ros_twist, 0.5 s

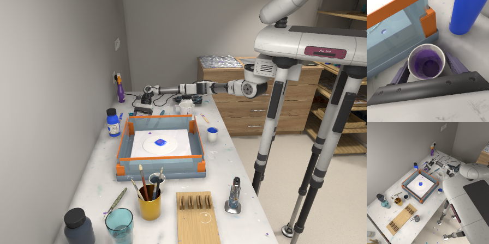R 874 173 42, -15 75 -64, 98 20 0, 85. Base. Camera 40 1225 797, 39 -78 -50, -89 -45 1

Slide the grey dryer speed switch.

twist: {linear: {x: 0.021, y: -0.105, z: 0.132}, angular: {x: -0.01, y: 0.00, z: -0.01}}
gripper: {position: 0.085}
cmd_vel: {linear: {x: 0.000, y: 0.000}, angular: {z: 0.000}}
